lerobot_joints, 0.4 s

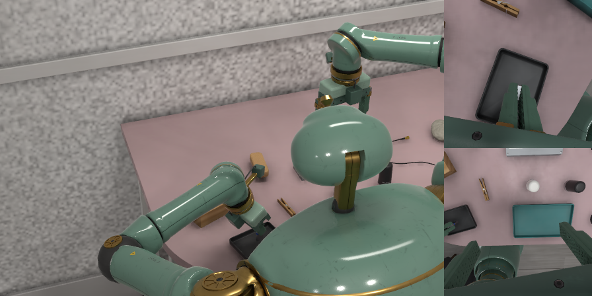R joints 158 46 -131 101 -90 104 -173, 508 -286 269, 0 0 -100, 0 -100 0, 110. L joints 86 19 -79 103 97 -85 26, 491 -53 57, 7 -44 -89, -98 -18 1, 4. Torso joints 191. Camera -591 619 1206, 72 -38 -58, -48 -88 -2
{"right_j1.pos": 158.3, "right_j2.pos": 46.4, "right_j3.pos": -131.3, "right_j4.pos": 100.5, "right_j5.pos": -89.5, "right_j6.pos": 104.2, "right_j7.pos": -172.5, "right_grip.pos": 100, "left_j1.pos": 85.9, "left_j2.pos": 19.2, "left_j3.pos": -79.0, "left_j4.pos": 103.5, "left_j5.pos": 97.3, "left_j6.pos": -85.0, "left_j7.pos": 26.0, "left_grip.pos": 3, "t1.pos": 191.3}

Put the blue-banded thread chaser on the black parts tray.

{"right_j1.pos": 158.3, "right_j2.pos": 46.4, "right_j3.pos": -131.3, "right_j4.pos": 100.5, "right_j5.pos": -89.5, "right_j6.pos": 104.2, "right_j7.pos": -172.5, "right_grip.pos": 100, "left_j1.pos": 83.9, "left_j2.pos": 19.0, "left_j3.pos": -79.5, "left_j4.pos": 102.6, "left_j5.pos": 95.0, "left_j6.pos": -83.7, "left_j7.pos": 24.7, "left_grip.pos": 0, "t1.pos": 191.3}
